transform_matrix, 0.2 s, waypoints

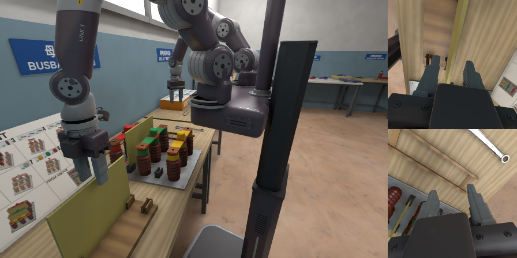R 466 -211 1081, 1 0 -100, -51 -86 -1, 47. L 230 485 1066, 0 1 -100, 97 25 0, 40. Base. Camera -165 682 1351, 45 -80 -39, -87 -50 1
right matrix: 0.858 -0.514 0.010 0.466 -0.514 -0.858 0.001 -0.211 0.008 -0.006 -1.000 1.081; gripper: 0.047
left matrix: -0.247 0.969 -0.005 0.230 0.969 0.247 0.005 0.485 0.006 -0.003 -1.000 1.066; gripper: 0.040
base: 0.000 0.000 0.000

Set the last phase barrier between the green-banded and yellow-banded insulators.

left matrix: -0.247 0.969 -0.003 0.229 0.969 0.247 0.006 0.485 0.007 -0.002 -1.000 1.049
